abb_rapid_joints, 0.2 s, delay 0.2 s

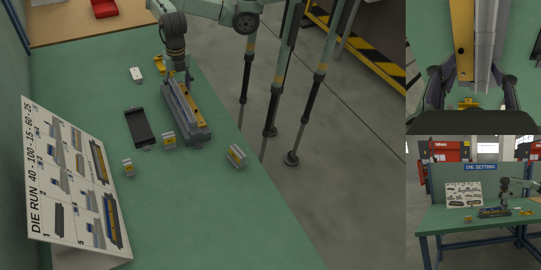R joints 26 103 -74 111 108 -101 -2, 600 225 72, 0 0 -100, 100 0 0, 64. Torso joints 583. Base. Camera 845 1095 824, -24 -62 -75, -93 37 0
MoveAbsJ [26.4,102.9,-73.5,110.7,108.2,-100.5,-2.4], vmax, fine, tool0;
g_MoveTo 64.0;
Set_torso [583.4];
Set_base [0.0,0.0,0.0];

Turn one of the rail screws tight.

MoveAbsJ [24.9,102.6,-74.5,108.1,107.1,-100.6,-3.6], vmax, fine, tool0;
Set_base [0.0,-0.1,0.0];
